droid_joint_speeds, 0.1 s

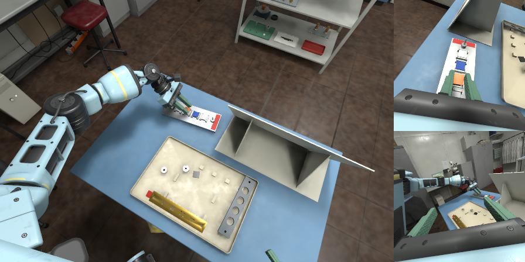R joints 66 42 -34 125 111 -46 142, 422 -40 289, 2 100 -7, 100 -2 -4, 110. L joints 90 63 -71 52 -48 63 -85, 602 508 53, 43 -58 -69, -81 -59 0, 24. Torso joints 350. Base. Camera 364 67 783, 26 39 -88, 84 -54 1

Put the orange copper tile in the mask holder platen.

[0.00, 0.00, 0.00, 0.00, 0.00, 0.00, 0.00, 0.00, -0.06, -0.04, 0.02, -0.08, 0.03, -0.01, -0.08, 0.99, 0.000, 0.000, 0.000, 0.00]
